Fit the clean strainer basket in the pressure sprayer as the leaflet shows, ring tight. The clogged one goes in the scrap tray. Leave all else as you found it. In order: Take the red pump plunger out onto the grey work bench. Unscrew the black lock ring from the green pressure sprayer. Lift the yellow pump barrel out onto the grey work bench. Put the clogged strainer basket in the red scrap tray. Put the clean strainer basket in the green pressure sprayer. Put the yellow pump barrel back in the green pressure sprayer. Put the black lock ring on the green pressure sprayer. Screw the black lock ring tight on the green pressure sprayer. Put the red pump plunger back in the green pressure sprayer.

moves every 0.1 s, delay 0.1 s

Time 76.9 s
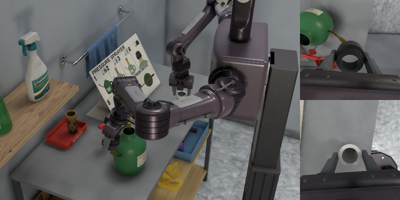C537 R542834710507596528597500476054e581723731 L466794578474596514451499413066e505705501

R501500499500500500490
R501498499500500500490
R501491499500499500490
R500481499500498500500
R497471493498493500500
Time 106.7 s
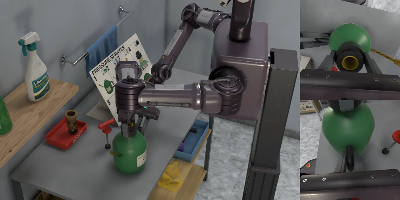C537 R491834636468567433410500543016e553735722 L482813617501600500464500407066e488717549

L501500499501541500500
L501500500501549500500e501487507
L501500500501551500500
L501500500501551500500
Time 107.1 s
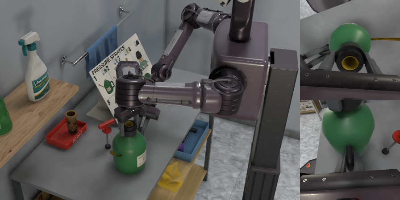C537 R491834636468567433410500543016e553735722 L482813617500600499415500447066e488712551

L501500500501552500500e502485508
L501500500501552499500
L501500500501552499500
L502500500501552499500
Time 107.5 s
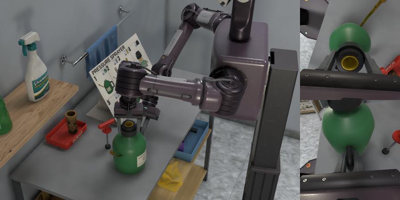C537 R491834636468567433410500543016e553735721 L482813617500600499403500523066e489706554

L502500500500552499500e504485511
L502500500500551499500
L502500500500551499500
L502500499500552499500
